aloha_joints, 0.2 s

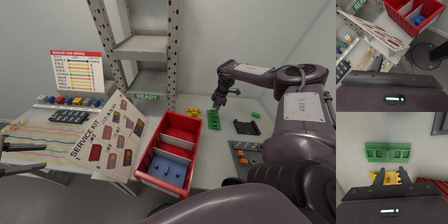R joints 110 60 -134 61 -72 21 29, 501 -552 118, -1 0 -100, -88 48 1, 40. L joints 95 90 -75 121 -72 33 -138, 422 259 306, 22 -60 -77, -97 -7 -23, 50. Torso joints 788. Base. Head -24 45. Camera 129 -35 645, 64 -29 -71, -41 -91 0
[1.666, 1.572, -1.315, 2.105, -1.255, 0.580, -2.408, 0.45, 1.922, 1.044, -2.333, 1.063, -1.256, 0.373, 0.506, 0.36, 0.788, 0.000, 0.000, 0.000, -0.425, 0.786]

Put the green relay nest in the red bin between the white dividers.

[1.666, 1.573, -1.314, 2.106, -1.256, 0.581, -2.408, 0.45, 1.808, 1.023, -2.270, 0.925, -1.235, 0.392, 0.509, 0.36, 0.788, 0.000, 0.000, 0.000, -0.422, 0.786]
